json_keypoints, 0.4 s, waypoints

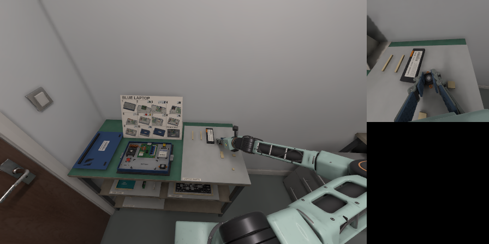R 597 -94 39, 68 23 -69, 33 -94 0, 23. Base. Head 2 43. Camera 3 138 753, 73 3 -68, 3 -100 0
{"arm": {"points": [515.0, -121.9, 122.5, 589.8, -73.9, 39.1, 603.7, -114.1, 39.3]}, "base": [0.0, 0.0, 0.000], "head": [0.035, 0.751]}

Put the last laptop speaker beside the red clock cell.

{"arm": {"points": [512.2, -113.5, 155.1, 587.6, -67.8, 71.9, 599.5, -100.4, 72.1]}, "base": [-0.1, 0.0, 0.000], "head": [0.037, 0.751]}
